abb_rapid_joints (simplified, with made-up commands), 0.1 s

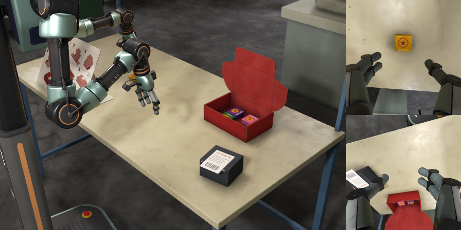R joints -17 13 135 12 -108 -81, 342 -264 222, 17 0 -99, 0 100 0, 60, tips 0 -39 145, 12 38 146, -12 38 146. L joints 24 13 69 10 -83 -81, 581 349 122, 17 4 -98, -24 97 0, 88, tips 0 53 145, 12 -52 147, -12 -52 147. Torso joints 872. Base. Camera -305 -1517 1048, 43 73 -52, 85 -52 -3
T_ROB_R: MoveAbsJ [-16.6,12.9,135.1,11.9,-107.6,-80.8], v10, fine, tool0;
T_ROB_R: g_MoveTo 59.6;
T_ROB_R: Set_thumb [0.0,-38.9,145.5];
T_ROB_R: Set_index [11.5,37.8,146.3];
T_ROB_R: Set_middle [-11.5,37.9,146.5];
T_ROB_L: MoveAbsJ [23.8,12.7,68.6,10.2,-82.6,-80.7], v10, fine, tool0;
T_ROB_L: g_MoveTo 88.0;
T_ROB_L: Set_thumb [0.0,53.1,145.4];
T_ROB_L: Set_index [11.5,-51.9,146.7];
T_ROB_L: Set_middle [-11.5,-52.1,146.7];
Set_torso [872.4];
Set_base [0.0,0.0,0.0];

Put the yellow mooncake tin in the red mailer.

T_ROB_R: MoveAbsJ [-16.6,12.8,135.0,11.8,-107.6,-80.9], v10, fine, tool0;
T_ROB_R: g_MoveTo 59.4;
T_ROB_R: Set_thumb [0.0,-38.5,145.4];
T_ROB_R: Set_index [11.5,37.8,146.1];
T_ROB_R: Set_middle [-11.5,38.4,146.1];
T_ROB_L: MoveAbsJ [24.6,11.9,62.3,9.5,-77.2,-81.5], v300, fine, tool0;
T_ROB_L: g_MoveTo 73.1;
T_ROB_L: Set_thumb [0.0,43.1,145.4];
T_ROB_L: Set_index [11.5,-42.9,146.7];
T_ROB_L: Set_middle [-11.5,-43.1,146.7];
Set_base [0.0,-0.2,0.0];
